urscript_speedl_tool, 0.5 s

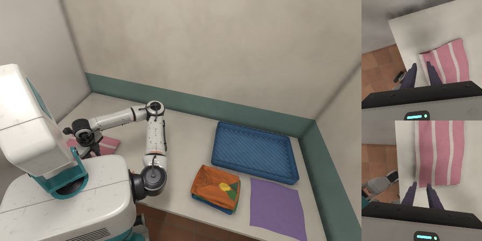R -379 785 520, -11 98 14, 40 -8 91, 34. L -617 784 563, -4 99 12, 39 -9 92, 34. Base. Camera 887, 5 69 72, 100 -7 0

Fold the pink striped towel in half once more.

speedl(in_tool([0.007, 0.028, 0.005, 0.01, -0.03, 0.16]), a=5) # right
rq_move(179) # right
speedl(in_tool([-0.008, 0.003, 0.002, -0.01, 0.00, 0.16]), a=5) # left
rq_move(178) # left
set_base([0.000, 0.000, 0.000])
